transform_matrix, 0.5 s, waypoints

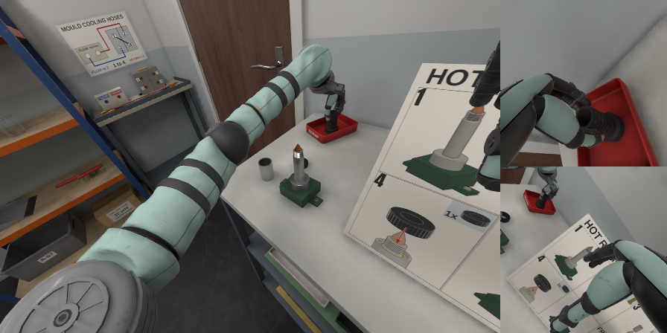R 405 18 283, 0 0 -100, 100 0 0, 81, tips 13 -10 103, 18 89 104, 3 90 105. L 786 253 64, 0 0 -100, -99 17 0, 36, tips 13 -14 105, 19 -63 106, 3 -63 105. Base. Head 41 27. Camera 226 60 375, 50 58 -64, 62 -76 -20
right matrix: 0.000 1.000 -0.003 0.405 1.000 0.000 -0.001 0.018 -0.001 -0.003 -1.000 0.283; gripper: 0.081; thumb: 0.013 -0.010 0.103; index: 0.018 0.089 0.104; middle: 0.003 0.090 0.105
left matrix: -0.172 -0.985 0.004 0.786 -0.985 0.172 0.004 0.253 -0.005 -0.003 -1.000 0.064; gripper: 0.036; thumb: 0.013 -0.014 0.105; index: 0.019 -0.063 0.106; middle: 0.003 -0.063 0.105
base: 0.000 0.000 0.000
head: 0.708 0.473

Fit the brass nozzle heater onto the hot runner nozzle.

right matrix: 0.000 1.000 -0.003 0.405 1.000 0.000 -0.001 0.017 -0.001 -0.003 -1.000 0.283
left matrix: -0.179 -0.984 0.000 0.767 -0.984 0.179 0.002 0.260 -0.002 0.000 -1.000 0.131; gripper: 0.051; thumb: 0.013 -0.007 0.105; index: 0.018 -0.071 0.106; middle: 0.003 -0.071 0.105
base: 0.000 0.000 -0.001
